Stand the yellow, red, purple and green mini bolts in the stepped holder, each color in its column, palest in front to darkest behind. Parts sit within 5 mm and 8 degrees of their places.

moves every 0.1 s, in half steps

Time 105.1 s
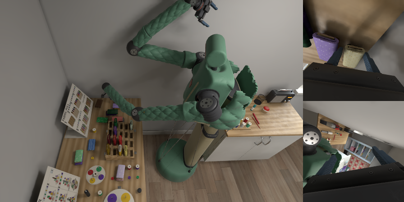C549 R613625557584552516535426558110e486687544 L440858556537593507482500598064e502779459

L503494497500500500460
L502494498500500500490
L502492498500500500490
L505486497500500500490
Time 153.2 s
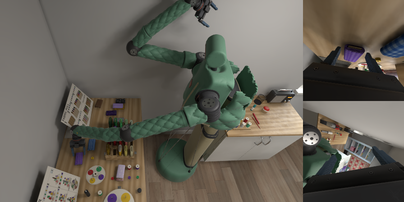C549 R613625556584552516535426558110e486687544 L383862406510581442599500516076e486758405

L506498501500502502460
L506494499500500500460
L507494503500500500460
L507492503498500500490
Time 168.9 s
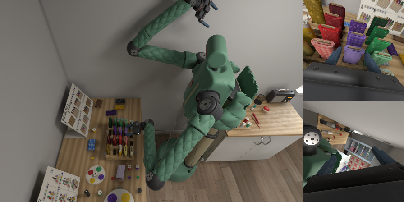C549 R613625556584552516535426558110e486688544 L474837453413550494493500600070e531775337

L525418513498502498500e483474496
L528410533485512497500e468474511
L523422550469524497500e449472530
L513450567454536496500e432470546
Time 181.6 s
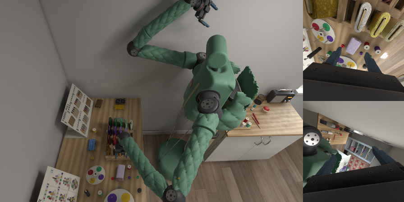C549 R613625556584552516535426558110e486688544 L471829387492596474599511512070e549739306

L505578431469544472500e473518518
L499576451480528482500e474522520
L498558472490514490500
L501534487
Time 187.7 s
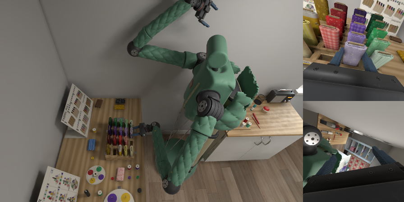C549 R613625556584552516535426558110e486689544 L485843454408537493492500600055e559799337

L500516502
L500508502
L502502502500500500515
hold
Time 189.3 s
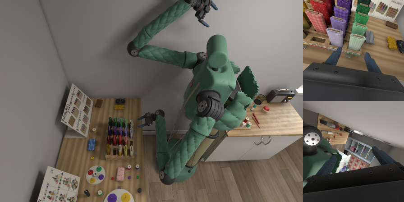C549 R613625557584552516535426558110e486689544 L500837478424564494491500600070e556811354

L474506614507500431500e438540626
L465504612507500429500e437532633
L459504609508500426500e439526640
L451506605508500426500e443516642
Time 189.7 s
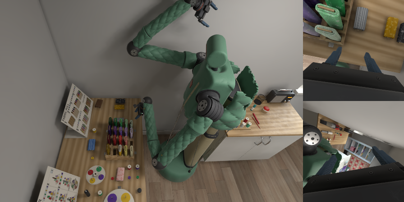C549 R613625557584552516535426558110e486688544 L491838500465593497491500600070e544818381

L444506600506500427500e444508644
L439504595507500429500e428482630
L437502588507500431500e401450608
L435500576508498435500e385422581
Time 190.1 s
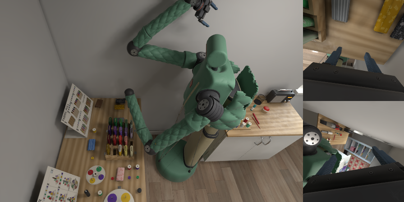C549 R613625557584552516535426558110e486688544 L479840519514599501491500600070e530815407

L434500564507498439500e384410571
L434500555507498441500e392404569
L436500545507500447500e407406572
L434502537504500454500e419406579
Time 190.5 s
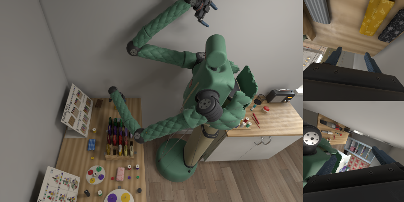C549 R613625557584552516535426558110e486688544 L465841531552585505491500600070e509797421

L433504531504498462500e434414590
L428508528505498474500e455428600
L423516523503498485500e470438615
L425526514501500494500
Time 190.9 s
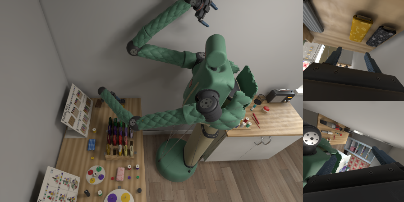C549 R613625557584552516535426558110e486687544 L449843537567574507489500599070e499782439

L438532506
L463528500
L489518496
L501508494
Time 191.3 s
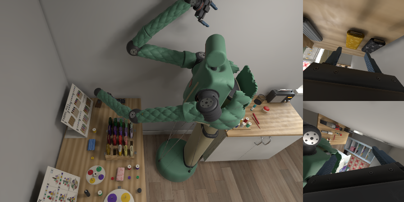C549 R613625557584552516535426558110e486687544 L442849538567574507490500599070e498776451

hold
hold
hold
L505510497
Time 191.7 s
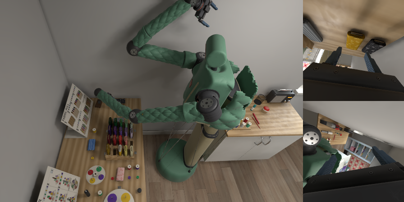C549 R613625557584552516535426558110e486687544 L442849538567574507490500599070e498777452

L507524494
L509538494
L509542494
L509542494
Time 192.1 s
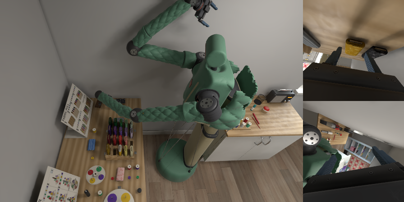C549 R613625557584552516535426558110e486687544 L443858537567574507490500599070e499778455

L507532494500502500500
L507518496
L508508498500500500460
L505500495500500502460
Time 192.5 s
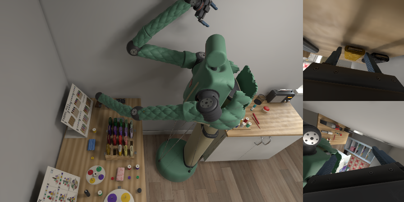C549 R613625557584552516535426558110e486687544 L443862537567574506490500600070e501778459

L505496497500500502460
L505494495500500500460
L507496496500500500490
L507496496500500500490
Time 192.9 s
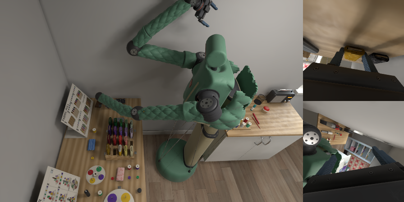C549 R613625557584552516535426558110e486687544 L443862537567574506491500600055e501778460

L507494496500500500490
L505488497
L505476495
L504448491
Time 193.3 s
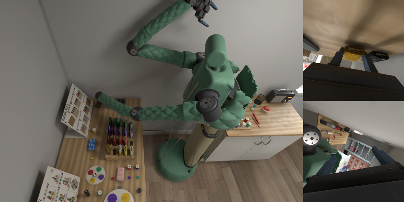C549 R613625557584552516535426558110e486687544 L443860537567574506491501600055e500778458

L502420483502500502500e480488455
L502398471501500506500e474486428
L503392456500500510500
L502396446498500519500
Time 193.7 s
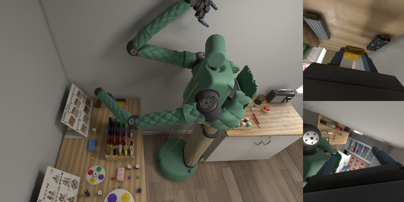C549 R613625557584552516535426558110e486687544 L443840530562578506491500600055e496778438

L501404440498500527500
L501410432497500533500
L503414421496500538500
L505418411497500542500e494470380
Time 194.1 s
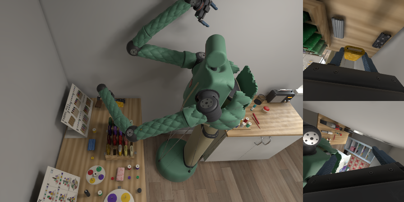C549 R613625557584552516535426558110e486687544 L443823516540592504491500600055e494776413

L505424403497500542500e499466377
L507426392495500544500
L508434390495500544500
L509438383496502546500
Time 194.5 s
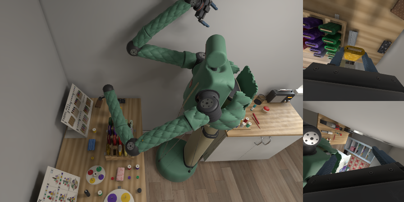C549 R613625557584552516535426558110e486687544 L444809494508600502491499600055e496769385

L510444379496502546500
L514450378496500546500e544464374
L515454374494500548500e553462369
L515460372494500548500e566466371
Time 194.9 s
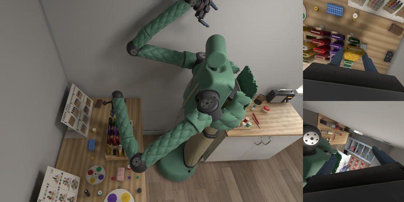C549 R613625556584552516535426558110e486687544 L446799468475597499492499600055e506762357

L517468373494500546500e577472376
L517472371496500546500e588470378
L517480373496500546500e597470382
L520488377495500544500e605472391
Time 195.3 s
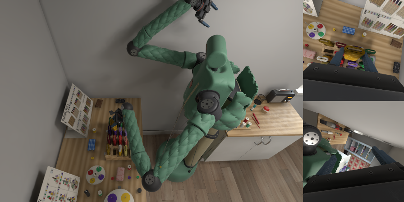C549 R613625556584552516535426558110e486688544 L449795441445583497492499600055e524755330

L520492377495500544500e612470397
L523504380496500536500e612466406
L524516384496500528500e605462419
L522532407497500515500
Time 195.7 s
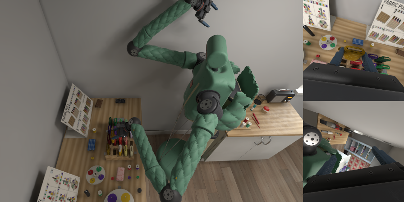C549 R613625556584552516535426558110e486688544 L453796417427568495493500600055e547748310

L519544428
L512540461500500502500
L505524487
L504510501
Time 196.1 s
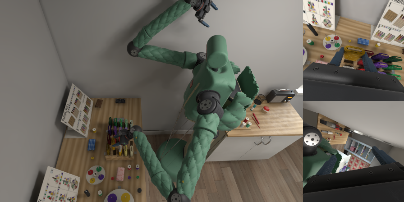C549 R613625556584552516535426558110e486688545 L455804409426567495493500600055e556745304

hold
hold
hold
hold
